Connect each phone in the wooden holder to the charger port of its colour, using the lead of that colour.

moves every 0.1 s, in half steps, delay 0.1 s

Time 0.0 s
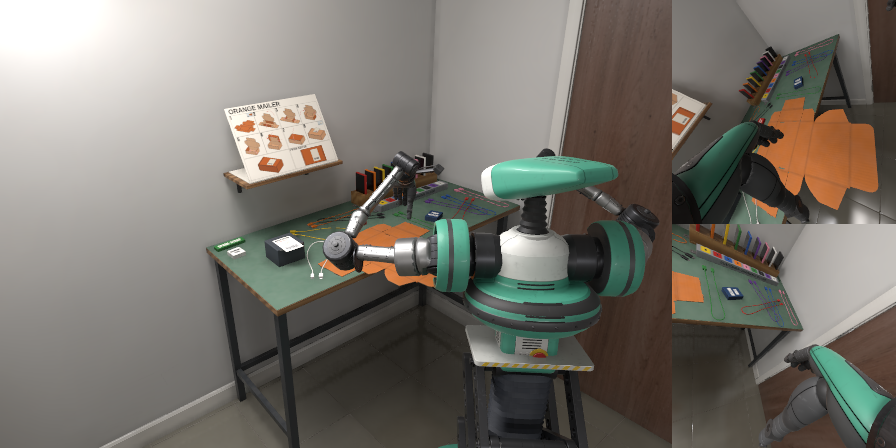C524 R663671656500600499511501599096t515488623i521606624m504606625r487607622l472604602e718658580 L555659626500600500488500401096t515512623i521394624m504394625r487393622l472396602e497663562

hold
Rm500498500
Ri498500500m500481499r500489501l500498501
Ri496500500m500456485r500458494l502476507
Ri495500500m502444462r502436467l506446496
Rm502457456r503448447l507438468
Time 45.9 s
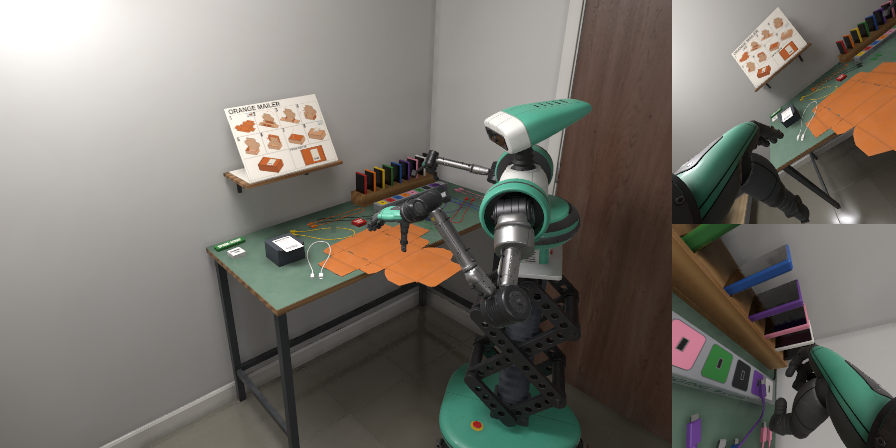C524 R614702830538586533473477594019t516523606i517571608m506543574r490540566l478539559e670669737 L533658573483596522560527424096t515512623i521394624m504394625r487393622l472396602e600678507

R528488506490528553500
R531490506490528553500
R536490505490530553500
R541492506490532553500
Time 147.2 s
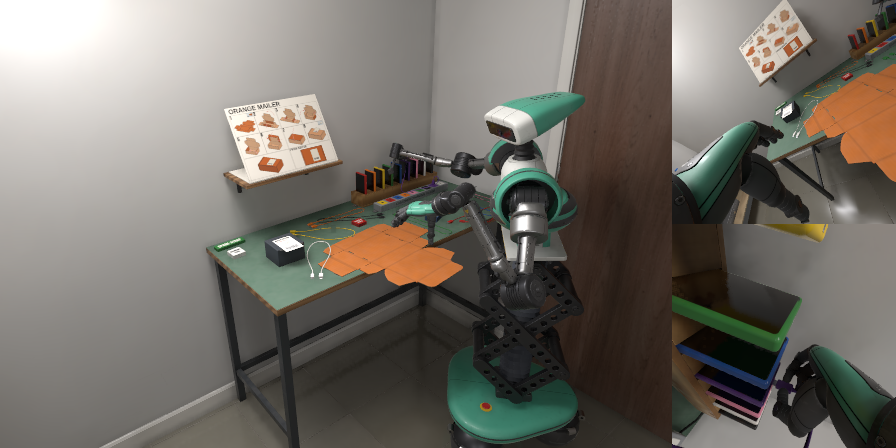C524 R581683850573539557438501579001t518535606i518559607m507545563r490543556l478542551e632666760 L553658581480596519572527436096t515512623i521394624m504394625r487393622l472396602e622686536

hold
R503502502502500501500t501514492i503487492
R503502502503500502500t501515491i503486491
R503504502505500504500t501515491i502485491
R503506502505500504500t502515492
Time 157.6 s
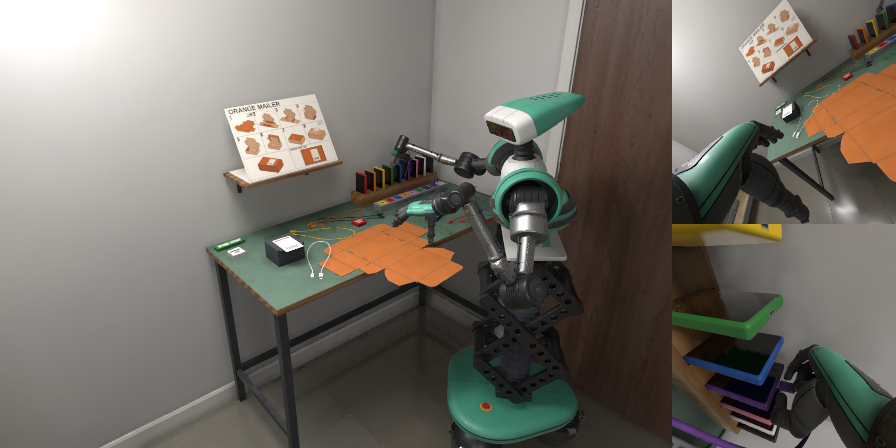C524 R581685850561561551435501576010t518529607i517565608m507544574r490541564l479539559e637667762 L553658581480596519572527436096t515512623i521394624m504394625r487393622l472396602e622686536

Ri500499500
Rr500499501
R500498500502500501500r500499501
R501488498508500506500
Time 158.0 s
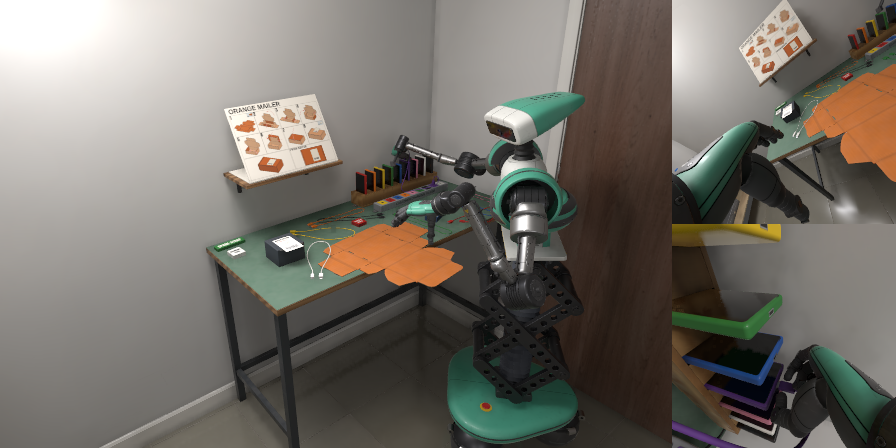C524 R581685850561560551435500576009t518530607i518564608m507544574r490541565l479539559e637667762 L553658581480596519572527436096t515512623i521394624m504394625r487393622l472396602e622686536

R501478498513500510500
R502472501
R500474500503500502500t500502500i501497500
R500480500t500502499i500497499
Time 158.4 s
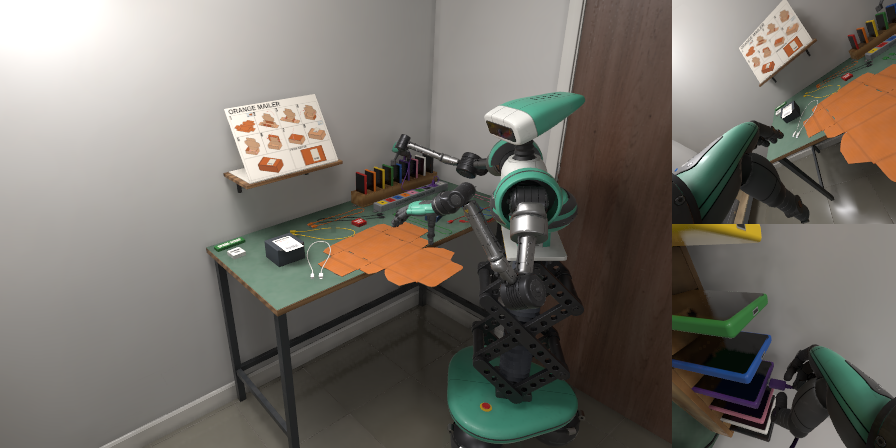C524 R581680851558560555435493576008t518530607i518564608m507544574r490540566l479539559e640667763 L553658581480596519572527436096t515512623i521394624m504394625r487393622l472396602e622686536

R498490499t500509496i501492496m500500498r500500498l500500498
Rt500504500i500496500m500500501r500500501l500499500
R500502500i500496501r500500501l500500501
R500504500i500498502
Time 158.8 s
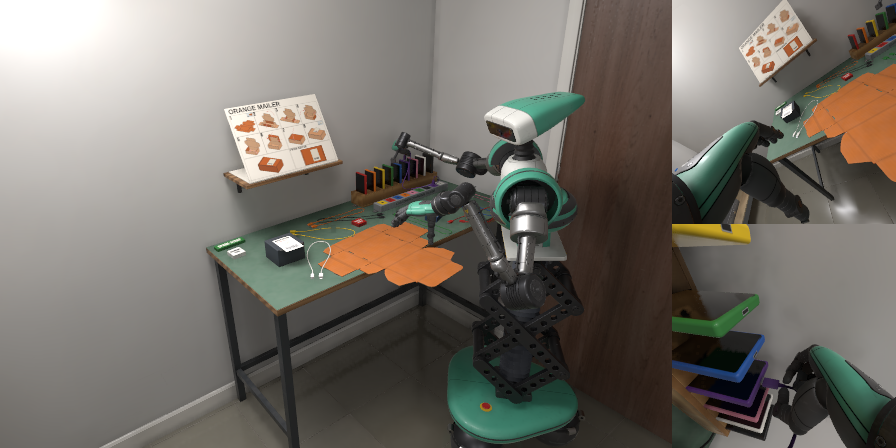C524 R581679850558560555435493576000t518536606i518558607m507544574r490540566l478539559e640667763 L553658581480596519572527436096t515512623i521394624m504394625r487393622l472396602e622686536

R500506500t500501501i501496501
R500506500t500502500i501495500
R500510500t500501500i501495500
R500516500t500505497i500495497m500500499r500500499l500500499
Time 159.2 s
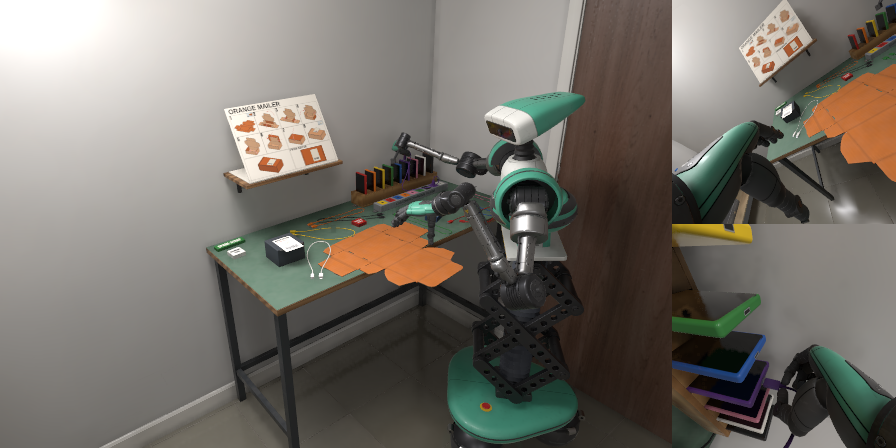C524 R581679850558560555435492576000t518535607i519555608m507544575r490540566l478539560e640667763 L553658581480596519572527436096t515512623i521394624m504394625r487393622l472396602e622686536

R500522500t502517489i503485490m500500497r500500497l501500497
R499528502t503526481i505478482
R499530502t505528479i506476481m500500497r500500497
Rt505527479i506476481m500500497r500500497l501500497
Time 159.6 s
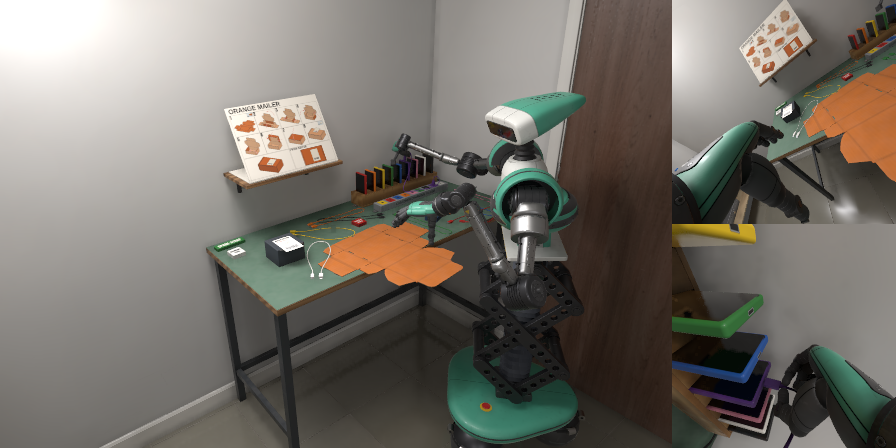C524 R581680850557560556435491576000t517536607i519555607m507544572r490540563l479539557e640668763 L553658581480596519572528436096t515512623i521394624m504394625r487393622l472396602e622686536

Rm500500497
R501528506t505527479m500500497r500500497
Rm500500497r500500497l500500498
hold
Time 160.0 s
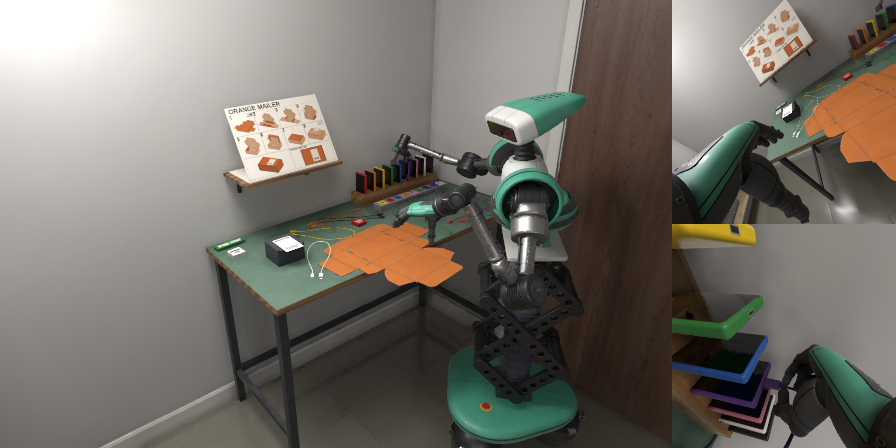C524 R581680850557560556435491576000t517537607i519555608m507544568r490540560l479539554e640668763 L553658580480596519572528436096t515512623i521394624m504394625r487393622l472396602e622686536

Ri506475480m500500497r500501497l500500498
Ri506475481r500500498
R500518503t504519486i504483488m499500500r500500501l500500501e505498504
R500510503t501503497i500501497m500500502r500500504l501499502
R502504501t500490498i498514500m500499508r500500504l500500504
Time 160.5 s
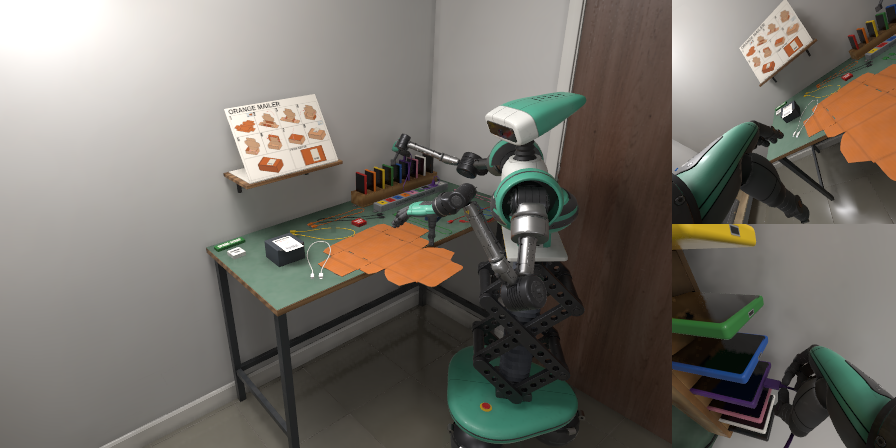C524 R581680850558560555435492576000t517537607i519555608m506544566r491540559l479539553e640667763 L553658581480596519572528436096t515512623i521394624m504394625r487393622l472396602e622686536

R500500500t500488499i498517501r499501505l500500504
R500496500t500484502i498517502r499501504l500500503
Rt500492501i499507500m500501503
R493492492t500497501i500501500r500500502l500500502
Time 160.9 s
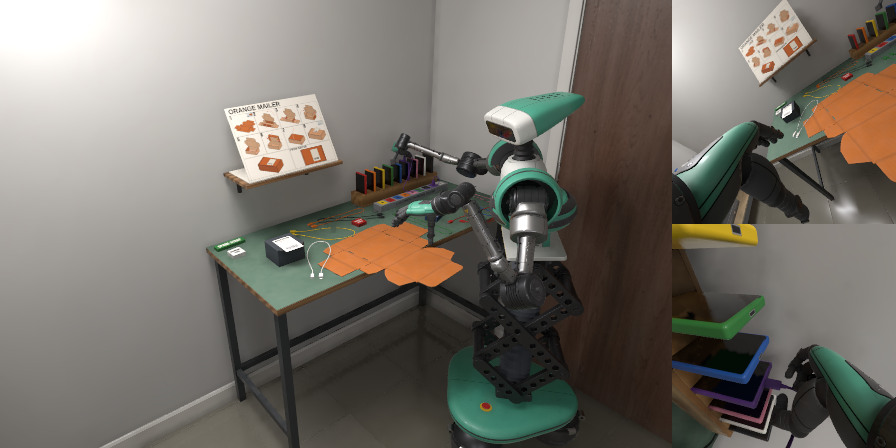C524 R581680850558560555435493576019t517524606i517572608m507543573r490541564l479539558e640667763 L553658581480596519572527436096t515512623i521394624m504394625r487393622l472396602e622686536

R484490485501500498500i500498500
R469488474503504490500t500501500i500498500
R462488464506506479500t499497500i499503500
R460486447509508472500t499491502i499509502
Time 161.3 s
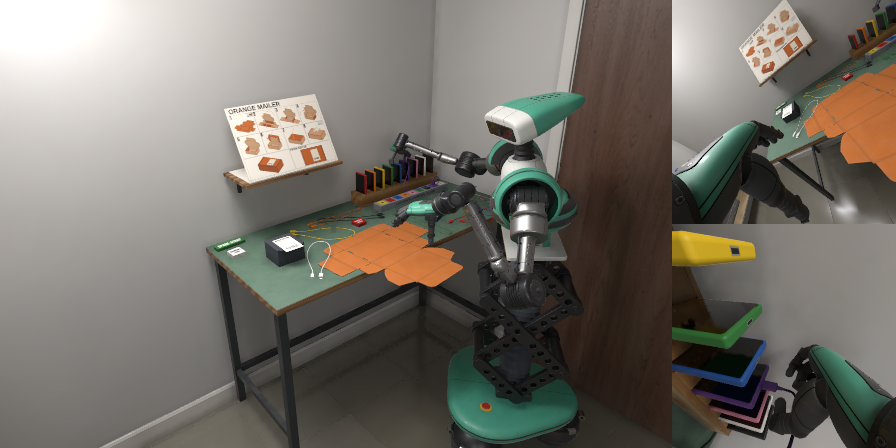C524 R576678846562556555436495577019t517523607i517571608m507544575r490541566l478539559e633666761 L553658581480596519572527436096t515512623i521394624m504394625r487393622l472396602e622686536

R467486435510510470500t498486510i498514511
R485490421507508478500t499485515i499512515
R502494414503504490500t499489513i500507512
R511500428501502496500i500504506
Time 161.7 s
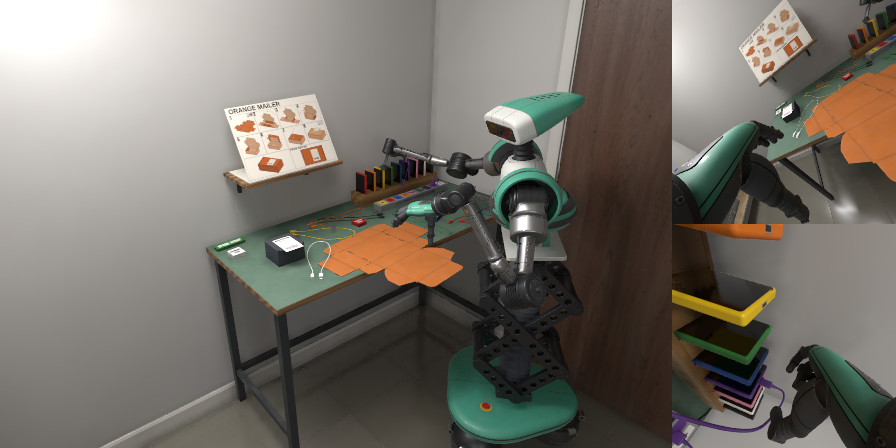C524 R571675831573541554440501580042t515508619i515587621m507544575r490541566l478539559e629668757 L552658581480596519572527436096t515512623i521394624m504394625r487393622l472396602e622686536

R512500451
R506502475t500500501
hold
hold
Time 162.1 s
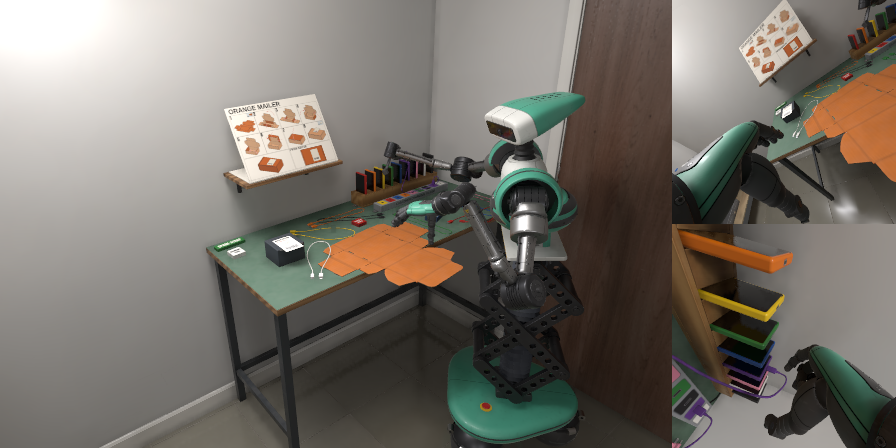C524 R573675822574540554440502580047t515505623i515589624m507544575r490541566l478539559e632671758 L553658581480596519572527436096t515512623i521394624m504394625r487393622l472396602e622686536

hold
hold
B500507500
B500518500
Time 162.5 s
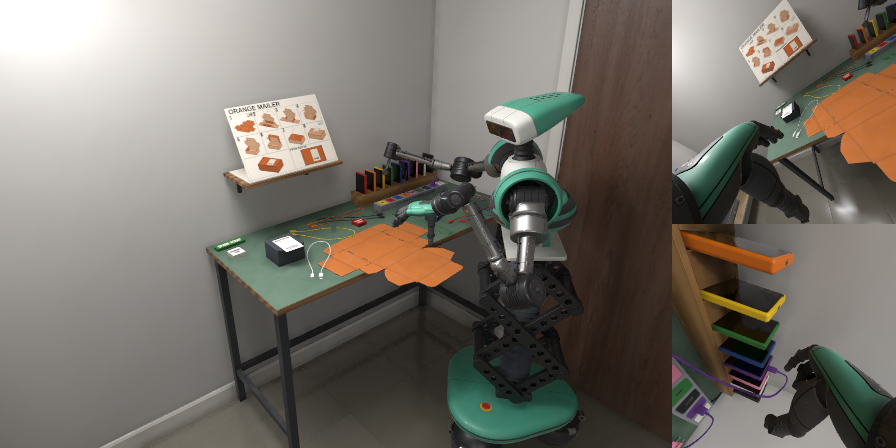C524 R573675822574540554441502580047t515504623i515589624m507544575r490541566l478539559e631670757 L553658581480596519572527436096t515512623i521394624m504394625r487393622l472396602e622686535

R499496494 B501532500
B501542500
B501550501
B500553501
